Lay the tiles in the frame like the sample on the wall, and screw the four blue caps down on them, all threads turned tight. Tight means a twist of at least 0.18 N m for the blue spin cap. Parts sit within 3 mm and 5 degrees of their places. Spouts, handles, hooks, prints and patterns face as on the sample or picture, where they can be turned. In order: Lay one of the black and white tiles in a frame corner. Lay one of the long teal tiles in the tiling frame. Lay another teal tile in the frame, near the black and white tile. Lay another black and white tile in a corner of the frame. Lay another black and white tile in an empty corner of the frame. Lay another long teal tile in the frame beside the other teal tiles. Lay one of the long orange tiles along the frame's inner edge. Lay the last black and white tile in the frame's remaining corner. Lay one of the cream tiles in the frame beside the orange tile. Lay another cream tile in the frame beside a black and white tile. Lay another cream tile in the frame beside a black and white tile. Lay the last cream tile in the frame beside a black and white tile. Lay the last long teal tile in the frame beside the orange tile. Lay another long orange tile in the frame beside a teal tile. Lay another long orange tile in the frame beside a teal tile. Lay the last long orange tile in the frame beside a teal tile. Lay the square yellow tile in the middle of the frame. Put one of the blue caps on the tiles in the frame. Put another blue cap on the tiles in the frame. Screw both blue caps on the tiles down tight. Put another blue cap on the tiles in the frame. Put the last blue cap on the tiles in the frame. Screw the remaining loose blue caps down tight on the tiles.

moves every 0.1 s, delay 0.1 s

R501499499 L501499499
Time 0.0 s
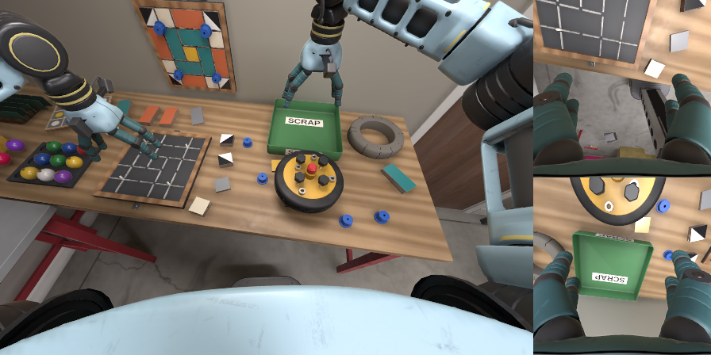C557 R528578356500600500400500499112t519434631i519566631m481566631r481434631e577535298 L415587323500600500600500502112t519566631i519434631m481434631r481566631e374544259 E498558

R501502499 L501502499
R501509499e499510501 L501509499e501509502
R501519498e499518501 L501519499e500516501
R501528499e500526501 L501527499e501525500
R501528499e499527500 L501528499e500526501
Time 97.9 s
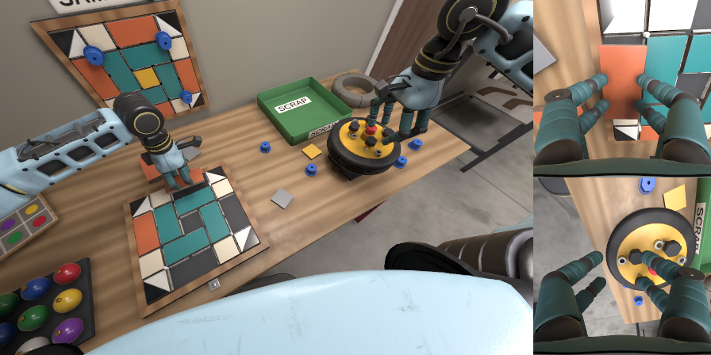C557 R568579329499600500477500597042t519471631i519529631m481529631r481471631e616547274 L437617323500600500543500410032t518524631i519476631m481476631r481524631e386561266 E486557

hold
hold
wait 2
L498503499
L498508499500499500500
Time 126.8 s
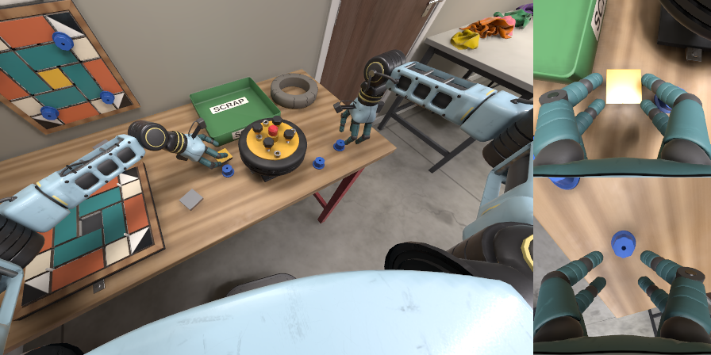C557 R570617364500600500494500600042t519471631i519529631m481529631r481471631e602556294 L456626352552577538558500419044t518530631i519470631m481469631r481533631e391575265 E486557

hold
hold
L499499499r500498500
L499498499
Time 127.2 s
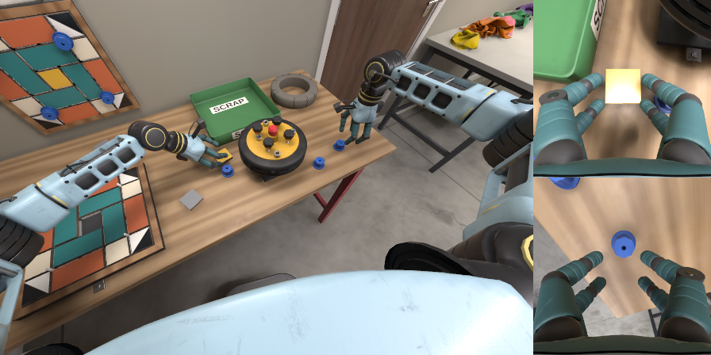C557 R570617364500600500494500600042t519471631i519529631m481529631r481471631e602556294 L456626352552576538558500419044t518530631i519470631m481469631r481532631e391575265 E486557

hold
L500497499
L500498499
L500499499500501501500t500499500i500501500m500501500r500499500
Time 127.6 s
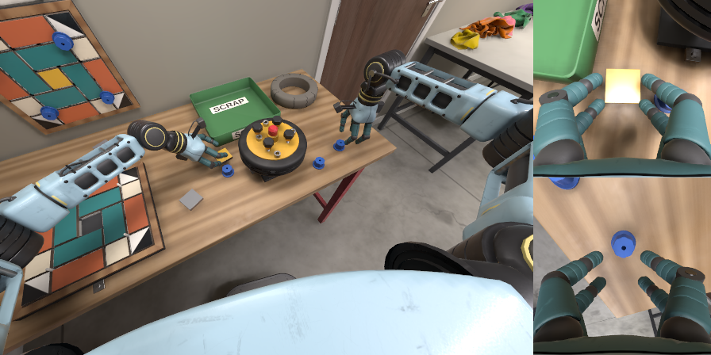C557 R570617364500600500494500600042t519471631i519529631m481529631r481471631e602555294 L456625352552576538558500419044t518530631i519470631m481469631r481530631e391575265 E486557

L500497499498504503500m500502500
L500495499496509506500r500499500
L501491499493517512500m500501500r500499500
L502489500491526518500
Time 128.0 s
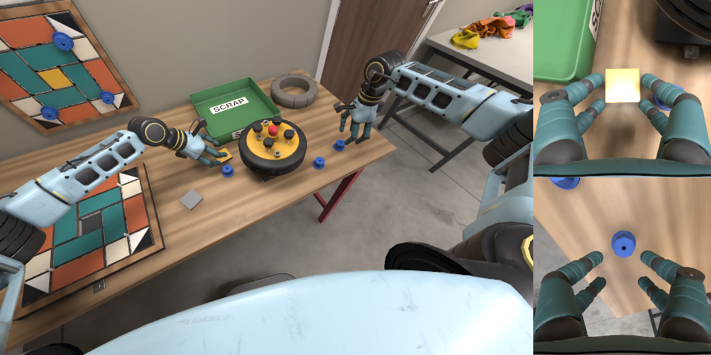C557 R570617364500600500494500600042t519471631i519529631m481529631r481471631e602556294 L456624352551579533554500416043t518529631i519470631m481471631r481530631e392574266 E486557

L503487499490535524500
L503486499491542528500
L504485497494545529500
L505486496497547528500
